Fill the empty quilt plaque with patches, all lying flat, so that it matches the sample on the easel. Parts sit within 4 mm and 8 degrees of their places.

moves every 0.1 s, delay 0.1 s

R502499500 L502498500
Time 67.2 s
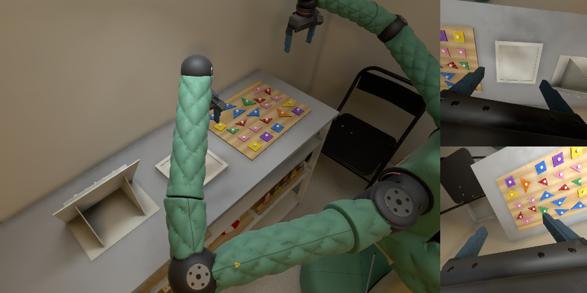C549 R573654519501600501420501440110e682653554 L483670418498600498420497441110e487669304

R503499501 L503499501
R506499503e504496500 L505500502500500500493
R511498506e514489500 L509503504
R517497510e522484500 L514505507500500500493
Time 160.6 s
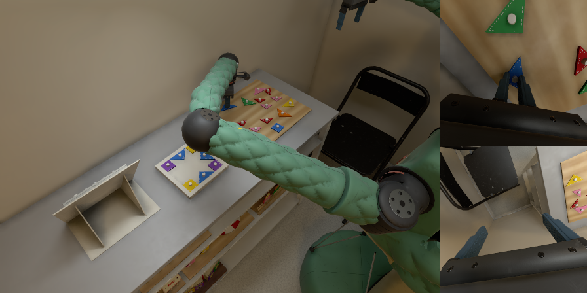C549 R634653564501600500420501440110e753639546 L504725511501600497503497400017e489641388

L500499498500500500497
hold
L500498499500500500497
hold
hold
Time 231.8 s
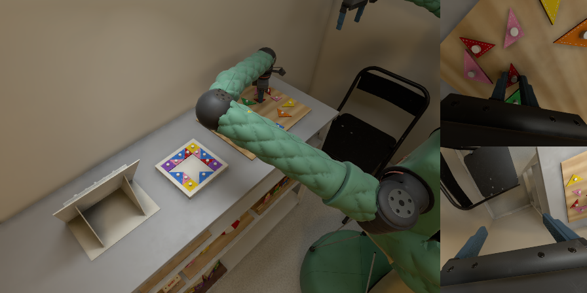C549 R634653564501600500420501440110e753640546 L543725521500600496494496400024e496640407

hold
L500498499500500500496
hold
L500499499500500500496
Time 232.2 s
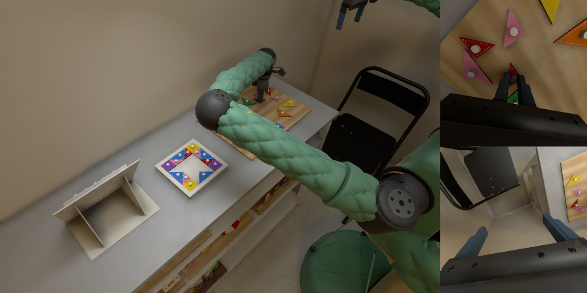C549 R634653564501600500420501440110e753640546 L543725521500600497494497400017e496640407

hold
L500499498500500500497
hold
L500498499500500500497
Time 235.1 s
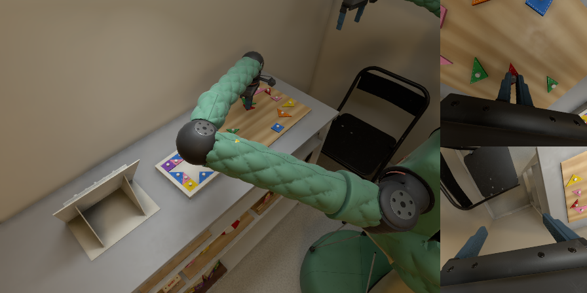C549 R634653564501600500420501440110e753640546 L526713492499600498457498410011e486640375

L472500453500517500500e491516454
L472498453500517500500e493516453
L472498454500518500500e496516454
L472499453499518500500e498517453
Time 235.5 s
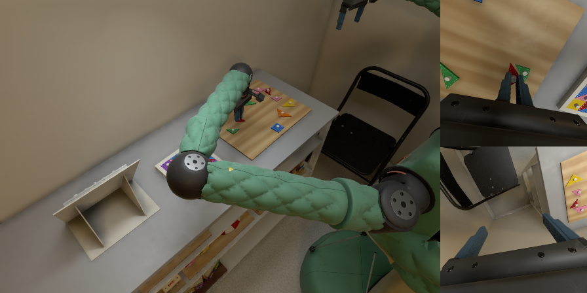C549 R634653563501600500420501440110e753639546 L514713473499600498436498423011e482645353

L473499454499517500500e500518455
L472499454499517500500e501518455
L471498453500517500500e503519454
L473498454500517500500e505518456
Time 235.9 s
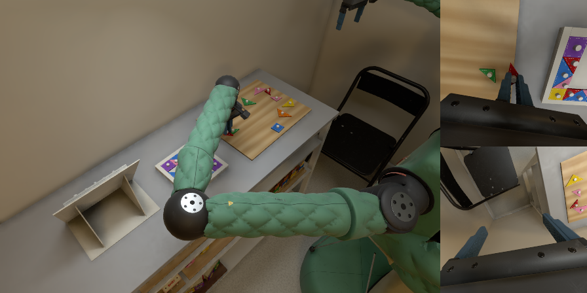C549 R634653563501600500420501440110e752640546 L502713454498600498419498442011e483653331

L473499454500517501500e507520457
L473499454499518501500e508520459
L474498454499518500500e509520461
L475498456499517500500e510519464
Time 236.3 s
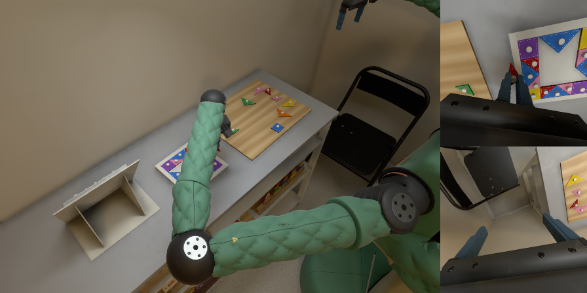C549 R634653563501600501420502440110e752640546 L491713435498600499407497464011e486661311

L476498458500516500500e512518466
L479499463500514500500
L481498467500512501500
L484498472499510501500
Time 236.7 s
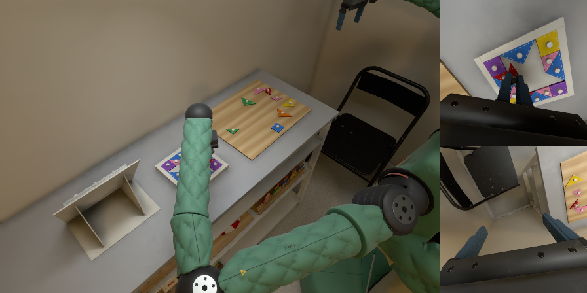C549 R634653563502600500420502440110e752640546 L481713419498600499401498485011e491670294

L487500476499509501500
L490503482499507500500
L493507486500505500500
L496511491500503500500
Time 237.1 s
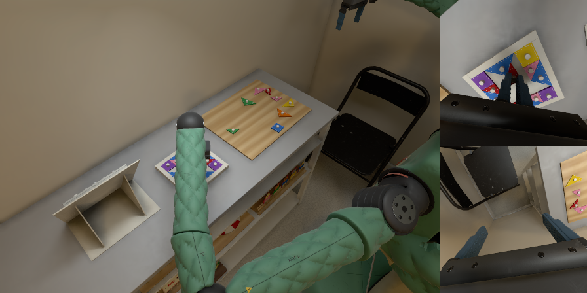C549 R634653563502600501420502440110e752640546 L475714410497600499400497497011e495675286

L499513495
L501512499
L501508500
L501503500
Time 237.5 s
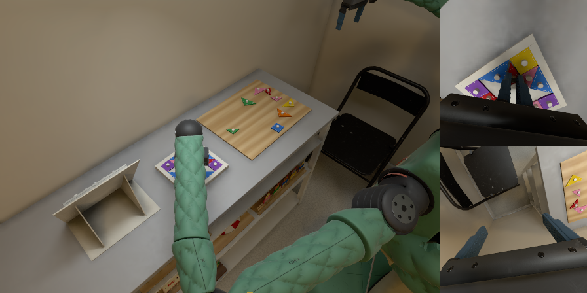C549 R634653563502600501420502440110e752640546 L474720408497600499400497499011e496678284

hold
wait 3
L502498500
L503498501
hold
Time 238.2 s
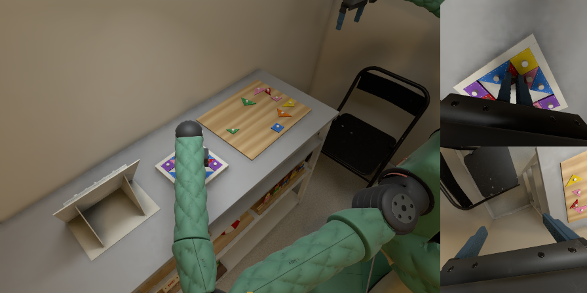C549 R634653563502600501420502440110e752640546 L474721408497600499400497499011e496678284

hold
hold
L501499499
L502501498
L502502499
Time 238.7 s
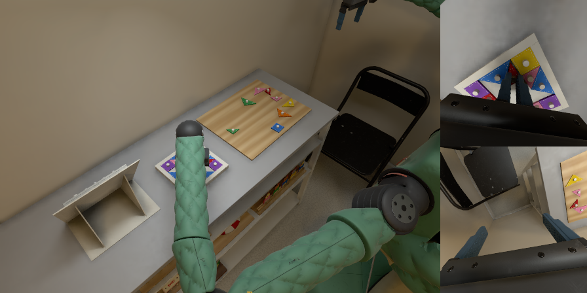C549 R634653563502600501420502440110e752640546 L475721408497600499400497499011e496678284

L502502499
L501501500
L501501500
hold
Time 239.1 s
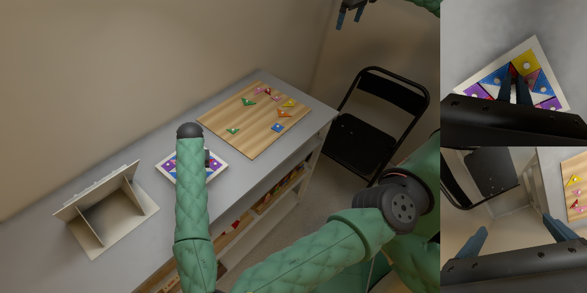C549 R634653563502600501420502440110e752640546 L475722408497600499400497499011e497678284

hold
hold
L502498499
L502498498
hold
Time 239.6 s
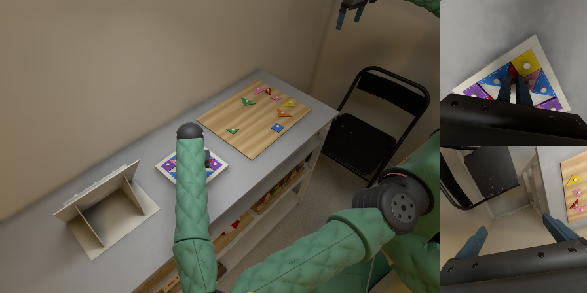C549 R634653563502600501420502440110e752640546 L475723408497600499400497499011e497678283

L502499498
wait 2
L501498500
hold
L501498500500501500508
hold
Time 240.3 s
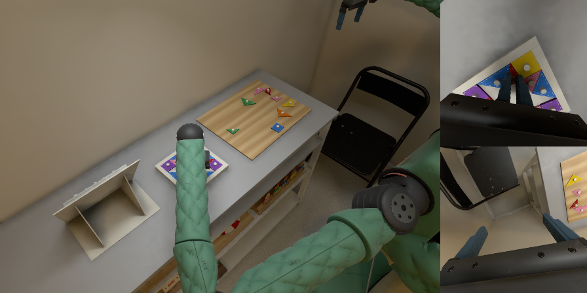C549 R634653563502600501420502440110e752640546 L475723407497600499400497499011e497679283

hold
hold
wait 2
L501493500
L502488500
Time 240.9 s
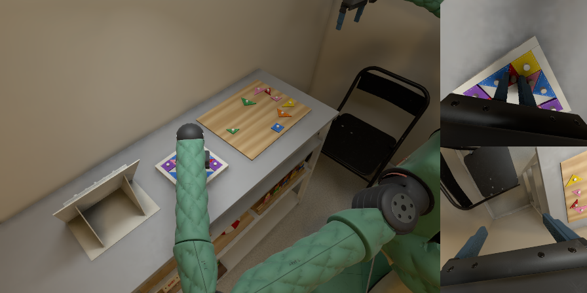C549 R634653563502600501420502440110e752640546 L475723407498600499400498500019e497679283

L502481501500500501500
L503478502
L505480505500501500500
L508485509500502500500
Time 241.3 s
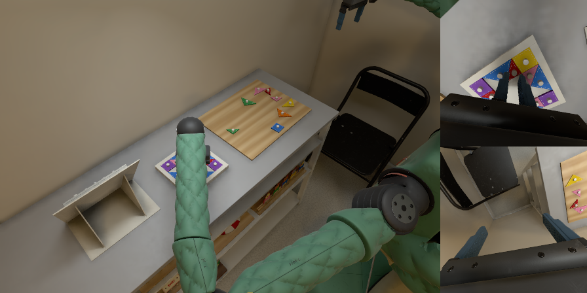C549 R634653563502600501420502440110e752640546 L476716408497600499400497500019e496678284

L512491514500503500500e492486515
L515496518500504500500
L518498522500505500500
L521499525500506500504
